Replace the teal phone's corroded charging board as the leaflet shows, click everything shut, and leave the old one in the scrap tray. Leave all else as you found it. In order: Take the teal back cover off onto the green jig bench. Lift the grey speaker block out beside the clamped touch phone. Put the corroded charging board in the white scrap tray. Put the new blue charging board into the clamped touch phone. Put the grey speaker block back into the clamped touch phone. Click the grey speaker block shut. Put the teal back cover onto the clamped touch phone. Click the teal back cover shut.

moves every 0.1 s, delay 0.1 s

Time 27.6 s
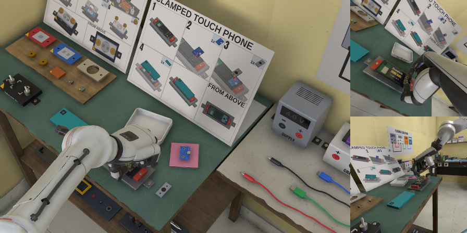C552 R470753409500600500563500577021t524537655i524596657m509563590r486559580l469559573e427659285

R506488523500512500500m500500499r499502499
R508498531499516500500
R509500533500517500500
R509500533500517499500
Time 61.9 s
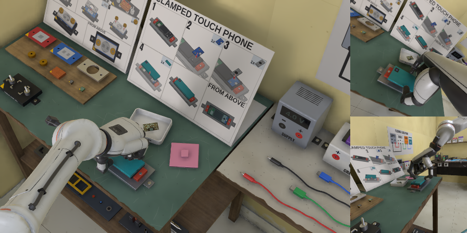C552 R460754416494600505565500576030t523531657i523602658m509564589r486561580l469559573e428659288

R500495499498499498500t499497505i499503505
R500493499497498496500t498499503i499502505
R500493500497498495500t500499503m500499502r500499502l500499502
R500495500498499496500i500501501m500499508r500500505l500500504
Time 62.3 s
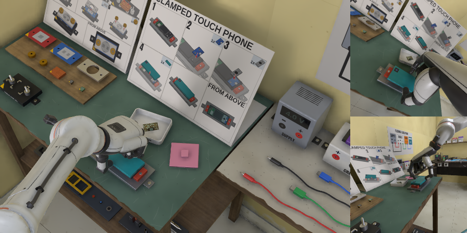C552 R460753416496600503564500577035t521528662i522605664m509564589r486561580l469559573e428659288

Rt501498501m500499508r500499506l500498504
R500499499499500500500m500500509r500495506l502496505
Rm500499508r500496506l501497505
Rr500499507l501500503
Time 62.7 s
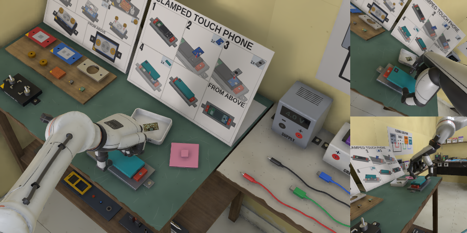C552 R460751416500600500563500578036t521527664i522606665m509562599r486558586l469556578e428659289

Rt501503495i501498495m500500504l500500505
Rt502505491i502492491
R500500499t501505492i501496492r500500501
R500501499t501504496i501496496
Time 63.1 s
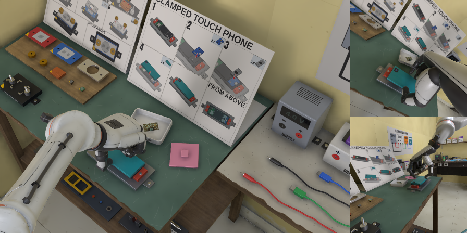C552 R460751416500600500563500578031t523530659i523602660m509562605r486557593l469555584e428659289

R500502499i500497499
R501503499t501502500
R501503499t500502500
R500503499t500503500
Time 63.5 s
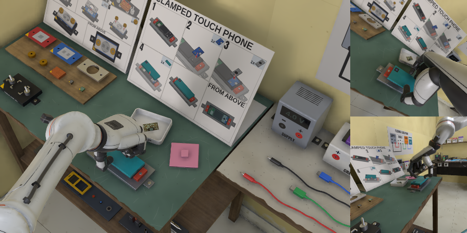C552 R460752416500600500563500578024t524534655i524597656m509562605r486557594l469555584e428659290

R500503499i500499500m500500499
R500505499m499500500
R500506499t500502499i500498499m500500499
R500508499t501500500i500500501m500500501
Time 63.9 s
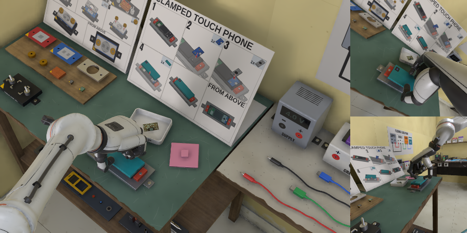C552 R460754416500600500563500578021t523537655i524596656m509562605r486557594l469555584e428659290

R500511498
R500512498
R500514498i499502503
R499515498
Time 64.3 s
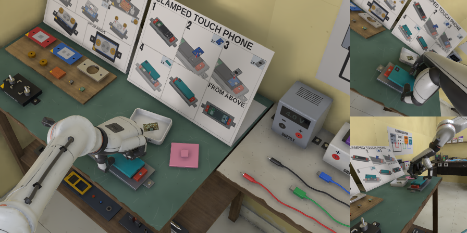C552 R461755416500600501563499578020t524537653i524595654m509562606r486557594l469555584e428659290

Rt500500502i499503504
hold
Rt501500503i499504505
hold
Rt501500504
R500514498t500496503i498509505
R500507498t499489510i496516512
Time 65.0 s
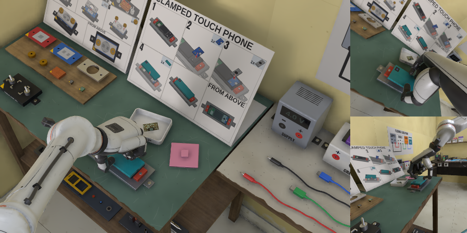C552 R460755416500600502563498578020t524537654i524595655m509562606r486557594l469555584e428659290

R499497498t497482518i496527522
R498487500t497479522i497524523
R498481502t500488514i501507511
R498477503t500499505i501494502
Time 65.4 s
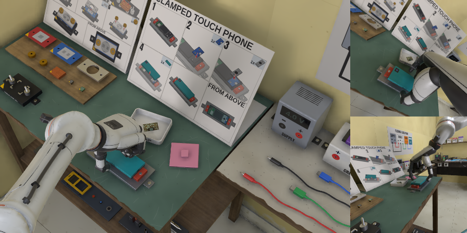C552 R460751417500600500563500577053t521517675i520621678m509562606r486557594l469555584e428659289

R498482502t500502500i500494499
R499490501t500503499i500497499
R499494500
hold
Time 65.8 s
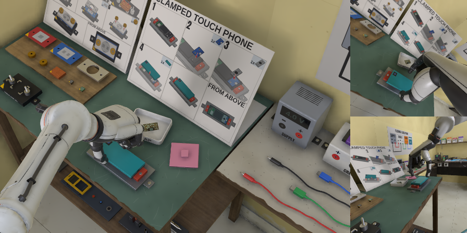C552 R459745418500600500563500577047t521519677i521614678m509562606r486557594l469555584e428659289

hold
hold
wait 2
R502509497t500502496i500495491
R504518496t500504492
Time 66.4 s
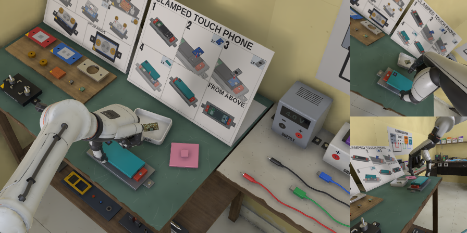C552 R459744418500600500563500578046t521520677i521613678m509562606r486557594l469555584e428659289

R504521496t500504492i500496491
R502516497t500501497i500498494
R501511498t500501497
R500506499t500504495i500499501m500500499
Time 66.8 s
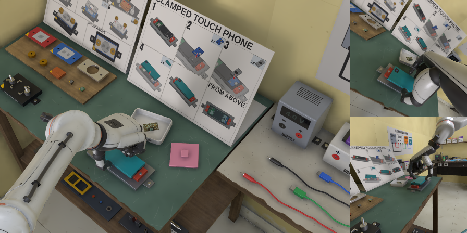C552 R460752417500600500563500578038t522525669i522606666m509562606r486557594l469555584e428659290

Rt500507494i500497502m500500497r500500498l501501498
R500500499t500500497i500500499m500499500r499500500l501500500
Rt500498501i500501500m500500501r500500501
Rt499500502i500499500m500500499r500500499l501500500
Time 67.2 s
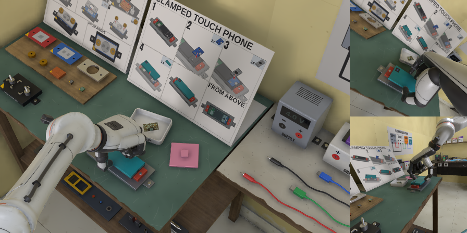C552 R460754417500600500563500578033t522528664i522605666m509561605r486557593l470555584e429659290

Rt501502496i501498495m500501500r500500501l500500501
Rt502504490i502497491m500500501
Rt501502494i500502501r500500501
Rt500502499i500499500m500500499r500500498l500501499
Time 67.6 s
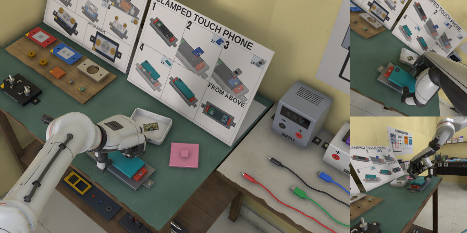C552 R460754417500600500563500578030t523531658i523603660m509562605r486557594l470555585e429659290

Rt500504500i500495498m500499495r500500496l501501496
Rt501503497i501496493m500500501r500500501l501500500
Rt500500499i499502500m500500502r500500502
Rt500501501i500499502m500500501r500500501l500500501
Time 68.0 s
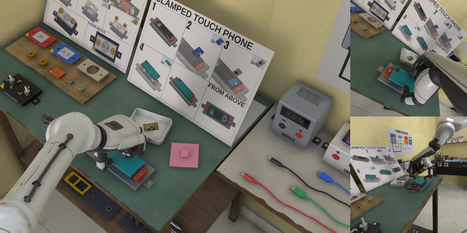C552 R460754417500600500563500578029t523532657i523602659m509561604r486557593l470555583e429659290

Rt499503502i500496502m500500495r500500496l500500496
Rt500503500l501501496
Rt500504498i500497498m500500495r500500496l501501496
Rm500500496r500500496l501501496
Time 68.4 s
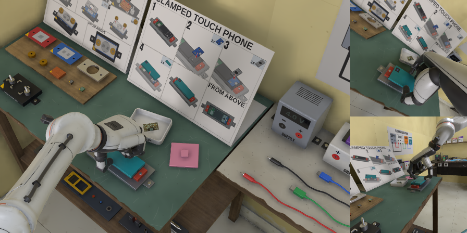C552 R460753417500600500563500578028t523532659i522601661m509562600r486557590l470556581e428659290

Rm500500496r500500496
Rm500500496r500501496l500501497
Rm500500496r500501496l500501497
Rm500500496r500501496l500501497
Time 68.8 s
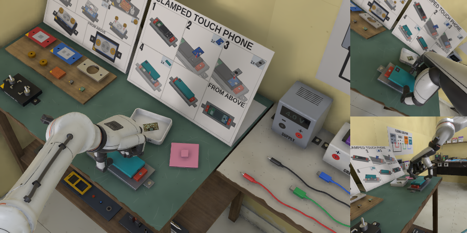C552 R460754417500600500563500578028t523532658i523602660m509562595r486557585l470557576e428659290

Rm500500496r499501497l500501497
hold
Rm500502498r499502498l500501498
R501498499
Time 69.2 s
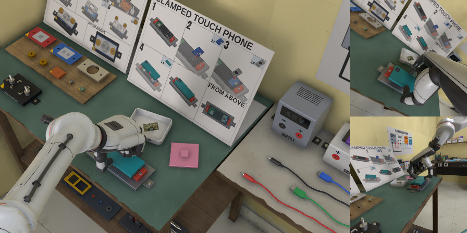C552 R460754417500600500563500578029t523532657i523602660m509562590r486558581l469559573e429659290

R501497499
Rm500501499r500502499
R500498499
hold
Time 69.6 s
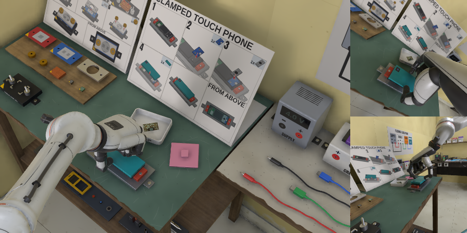C552 R460753416500600500563500577030t523532657i523602660m509564589r486560580l469559572e428659290

hold
hold
R500496499
R500494498
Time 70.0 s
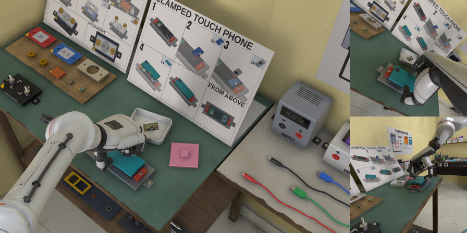C552 R460753416500600500563500578030t523532657i523602660m509564589r486561579l469559572e428659290

R500493498
R500494499
R500495499
hold
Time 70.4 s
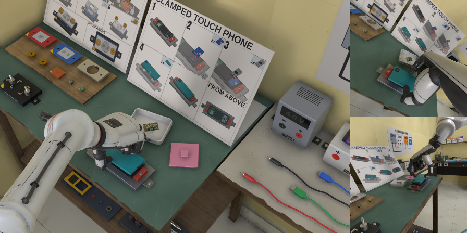C552 R460750416500600500563500578030t523532657i523602660m509564589r486561579l469559572e428659289

hold
hold
hold
R498489501
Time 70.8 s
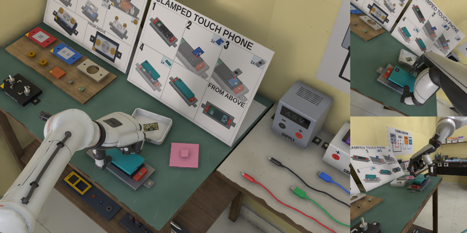C552 R460750416500600500563500578030t523532657i523602660m509564589r486561579l469559572e428659289

R494481505
R482485515
R470495526500500500500
R463500532
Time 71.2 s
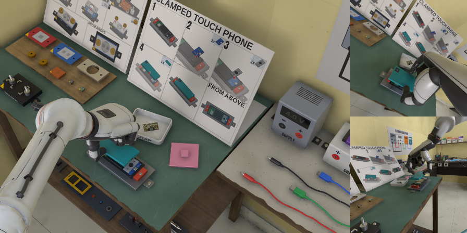C552 R454745421500600500563500577030t523532657i523602660m509564589r486561579l469559572e428659290

R462500532
R462500532
R463500532
R464500531
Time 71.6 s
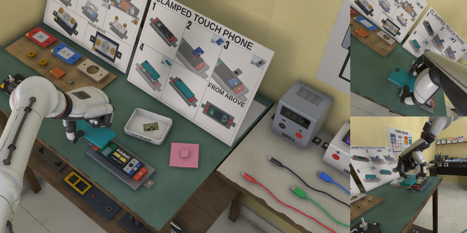C552 R440745433500600500564500577030t523532657i523602660m509564589r486561579l469559572e428660304

R465501530
R471508524
R479517517
R491521508
